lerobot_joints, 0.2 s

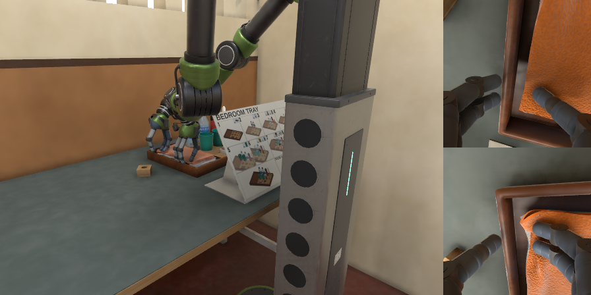R joints -9 38 28 55 -69 75, 624 -23 56, -1 19 -98, 2 -98 -19, 34, tips 0 -26 146, 12 26 147, -12 25 146. L joints -31 6 80 25 -71 118, 440 -22 53, -1 19 -98, 3 -98 -19, 35, tips 0 26 146, 12 -26 146, -12 -26 147. Torso joints 773. Base. Camera -375 684 448, 63 -71 -31, -75 -66 0
{"right_j1.pos": -9.0, "right_j2.pos": 37.6, "right_j3.pos": 27.6, "right_j4.pos": 55.3, "right_j5.pos": -69.2, "right_j6.pos": 74.7, "right_grip.pos": 27, "right_thumb_x.pos": 0.0, "right_thumb_y.pos": -26.4, "right_thumb_z.pos": 145.6, "right_index_x.pos": 11.5, "right_index_y.pos": 25.7, "right_index_z.pos": 146.9, "right_middle_x.pos": -11.5, "right_middle_y.pos": 24.5, "right_middle_z.pos": 146.4, "left_j1.pos": -31.2, "left_j2.pos": 6.2, "left_j3.pos": 80.0, "left_j4.pos": 25.4, "left_j5.pos": -71.1, "left_j6.pos": 118.0, "left_grip.pos": 28, "left_thumb_x.pos": 0.0, "left_thumb_y.pos": 26.2, "left_thumb_z.pos": 145.7, "left_index_x.pos": 11.5, "left_index_y.pos": -25.6, "left_index_z.pos": 146.4, "left_middle_x.pos": -11.5, "left_middle_y.pos": -25.6, "left_middle_z.pos": 146.6, "t1.pos": 773.4, "forward.pos": 0.0, "left.pos": 0.0, "turn_left.pos": 0.0}

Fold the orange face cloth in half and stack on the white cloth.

{"right_j1.pos": -8.8, "right_j2.pos": 37.5, "right_j3.pos": 27.6, "right_j4.pos": 55.2, "right_j5.pos": -69.3, "right_j6.pos": 74.5, "right_grip.pos": 29, "right_thumb_x.pos": 0.0, "right_thumb_y.pos": -26.5, "right_thumb_z.pos": 145.5, "right_index_x.pos": 11.5, "right_index_y.pos": 26.5, "right_index_z.pos": 146.9, "right_middle_x.pos": -11.5, "right_middle_y.pos": 26.9, "right_middle_z.pos": 146.9, "left_j1.pos": -31.3, "left_j2.pos": 6.3, "left_j3.pos": 79.9, "left_j4.pos": 25.4, "left_j5.pos": -71.0, "left_j6.pos": 118.0, "left_grip.pos": 29, "left_thumb_x.pos": 0.0, "left_thumb_y.pos": 27.8, "left_thumb_z.pos": 145.8, "left_index_x.pos": 11.5, "left_index_y.pos": -25.8, "left_index_z.pos": 146.4, "left_middle_x.pos": -11.5, "left_middle_y.pos": -25.7, "left_middle_z.pos": 146.5, "t1.pos": 773.3, "forward.pos": 0.0, "left.pos": 0.1, "turn_left.pos": 0.0}
